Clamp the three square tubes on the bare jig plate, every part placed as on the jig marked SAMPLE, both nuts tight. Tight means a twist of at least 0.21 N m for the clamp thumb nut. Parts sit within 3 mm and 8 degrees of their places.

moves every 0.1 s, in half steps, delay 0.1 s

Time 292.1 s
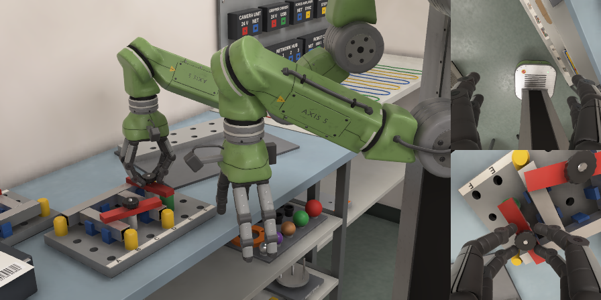C522 R455629536500600500418500442023t519481647i518520647m482520647r482481647e530587543 L505613452500600500473500596126t518574647i518426647m482426647r482574647e578576450

R502498499500388500500
R502500499500388500500
R502498499500388500500
R502498499500390500500
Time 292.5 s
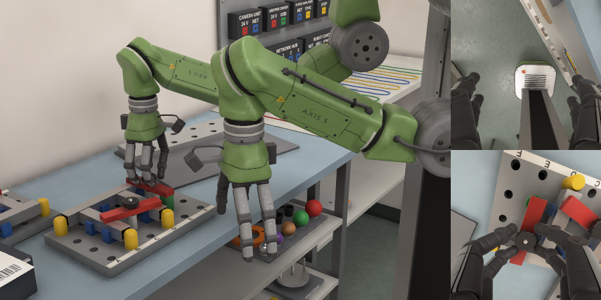C522 R455629537500600500487500401023t519481647i518520647m482520647r482481647e530584543 L505613452500600500473500596126t518574647i518426647m482426647r482574647e578576450

R502498499500388500500
R502500501500388500500
R502498499500388500500
R502498499500388500500
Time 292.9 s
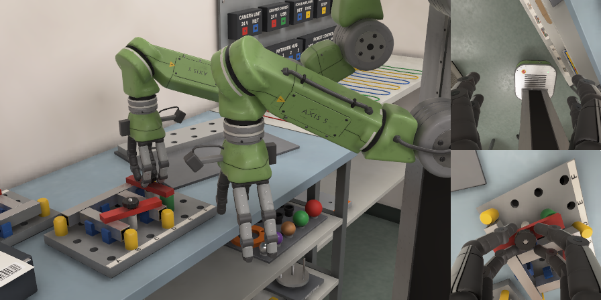C522 R455629537501600500565500424023t519481647i518520647m482520647r482481647e531580543 L505613452500600500473500596126t518574647i518426647m482426647r482574647e578576450

R502498499498390501500
R502498501498390501500
R502500501501390502500
R502498499501388502500
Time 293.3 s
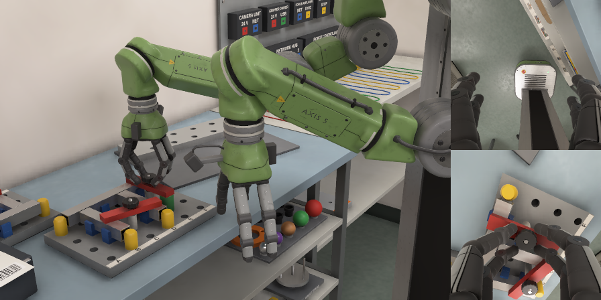C522 R455629537501600500600499496023t519481647i518520647m482520647r482481647e531577543 L505613452500600500473500596126t518574647i518426647m482426647r482574647e578576450

R504498499500388500500
R502498499500388500500
R502500499498390501500
R502500499498388501500
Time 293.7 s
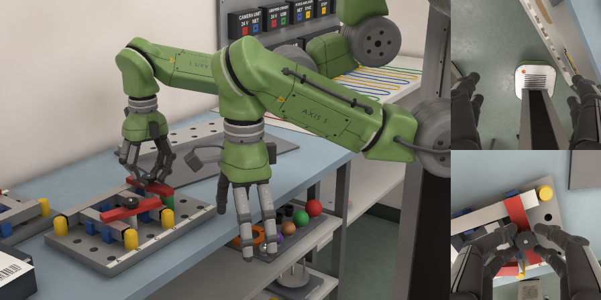C522 R455629536500600500570499571023t519481647i518520647m482520647r482481647e532573543 L505613452500600500473500596126t518574647i518426647m482426647r482574647e578576450

R502498501501388502500e502500499
R502498501500388500500
R502498499500390500500e498502501
R502498499498400501500
